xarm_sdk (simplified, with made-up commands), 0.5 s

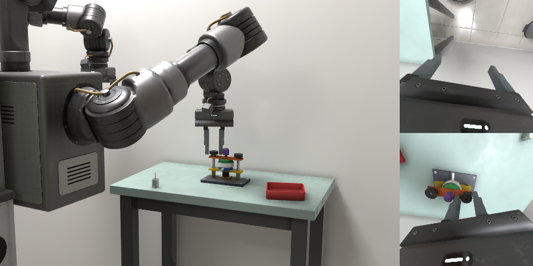R 562 -227 92, 0 0 -100, -46 89 0, 29. L 547 191 206, 0 0 -100, 0 100 0, 110. Base. Camera -719 -887 379, 86 48 -16, 48 -87 1
right.set_servo_cartesian([562.2, -226.6, 91.8, -179.9, -0.1, -152.8])
right.set_gripper_position(223)
left.set_servo_cartesian([547.3, 191.2, 206.0, 180.0, 0.0, -180.0])
left.set_gripper_position(850)
base.move(0.0, 0.0, 0.0)

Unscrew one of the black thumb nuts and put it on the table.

right.set_servo_cartesian([562.1, -226.5, 91.5, -179.9, 0.0, -143.0])
right.set_gripper_position(108)
left.set_servo_cartesian([547.6, 191.2, 206.1, 180.0, 0.0, -180.0])
